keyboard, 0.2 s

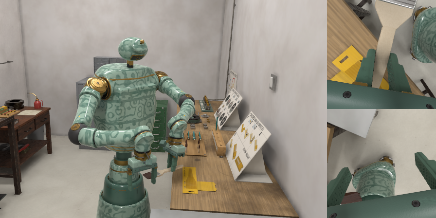R -69 616 1080, 0 100 0, -83 0 -55, 100. L 57 621 1247, -9 99 -8, -56 1 83, 21. Base. Camera 729, 1 26 97, 100 -3 0

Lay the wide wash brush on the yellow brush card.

L> r1 x12 B -1 -19 2.8
